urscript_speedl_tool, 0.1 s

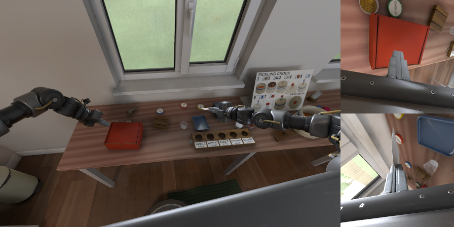R 251 594 532, -55 52 66, 5 80 -59, 0. L -356 592 418, 42 89 19, 91 -42 -9, 0. Base. Camera 762, 0 77 64, 100 0 0

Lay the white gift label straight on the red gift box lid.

speedl(in_tool([-0.218, 0.023, 0.089, 0.05, -0.01, 0.08]), a=5) # right
rq_move(255) # right
speedl(in_tool([0.000, 0.000, 0.000, 0.00, 0.00, 0.00]), a=5) # left
rq_move(249) # left
set_base([0.000, 0.000, 0.00])
